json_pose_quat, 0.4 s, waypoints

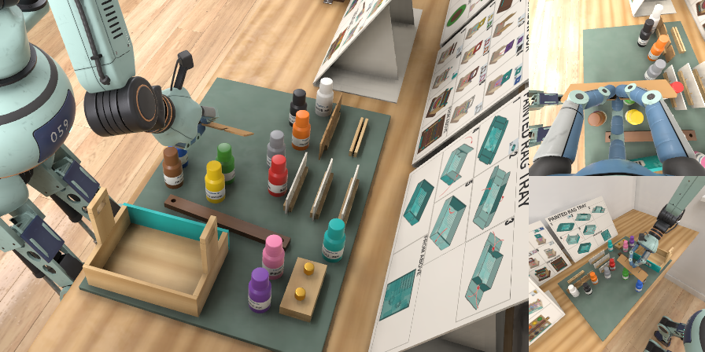R 378 -40 151, 14 73 -67, 79 -49 -37, 3, tips 0 -10 146, 7 2 145, -8 6 146. Base. Camera 676 -772 821, -17 68 -72, 97 26 2
{"arm": {"position": [0.378, -0.040, 0.151], "rotation": [0.332, -0.829, -0.382, -0.238], "gripper": 0.003, "thumb": [0.000, -0.010, 0.146], "index": [0.007, 0.002, 0.145], "middle": [-0.008, 0.006, 0.146]}, "base": [0.000, 0.000, 0.000]}

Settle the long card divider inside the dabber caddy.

{"arm": {"position": [0.377, -0.038, 0.157], "rotation": [0.215, -0.876, -0.403, -0.155], "gripper": 0.000, "thumb": [0.000, -0.007, 0.145], "index": [0.004, 0.002, 0.144], "middle": [-0.004, 0.003, 0.144]}}
